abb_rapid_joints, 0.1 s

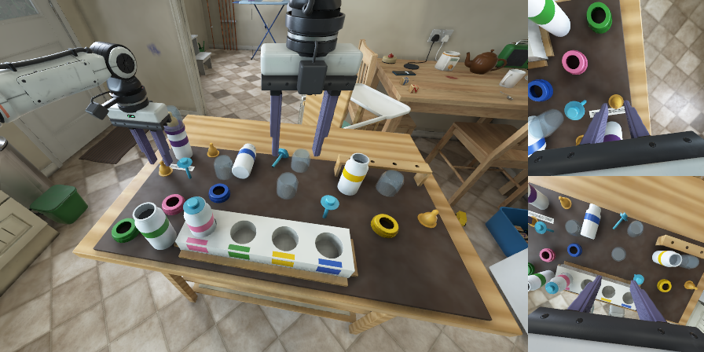R joints 122 18 -105 85 -60 89 -117, 461 -60 1068, 0 0 -100, 0 -100 0, 67. L joints 95 35 -97 59 96 -89 15, 597 299 918, 0 0 -100, 16 99 0, 37. Torso joints 339. Base. Head 0 46. Camera 151 0 1309, 70 0 -72, 0 -100 0
T_ROB_R: MoveAbsJ [122.2,18.1,-104.5,85.0,-59.5,89.4,-117.2], vmax, fine, tool0;
T_ROB_R: g_MoveTo 66.5;
T_ROB_L: MoveAbsJ [95.0,34.7,-97.3,58.9,95.7,-88.5,14.8], vmax, fine, tool0;
T_ROB_L: g_MoveTo 37.1;
Set_torso [338.6];
Set_base [0.0,0.0,0.0];
Set_head [0.1,45.7];

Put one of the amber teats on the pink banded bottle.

T_ROB_L: MoveAbsJ [94.2,34.9,-97.1,58.8,95.7,-87.8,14.5], vmax, fine, tool0;
T_ROB_L: g_MoveTo 0.1;
